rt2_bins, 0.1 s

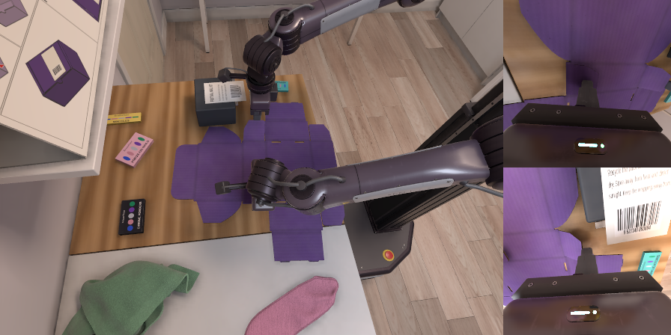R 465 -170 46, 0 -1 -100, -10 -99 1, 0. L 489 41 20, -3 -33 -94, -9 -94 33, 0. Base. Camera 569 314 668, -9 -46 -88, -99 13 4

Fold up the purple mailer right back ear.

0 129 135 132 136 127 127 254 128 128 128 128 128 128 255 128 128 128
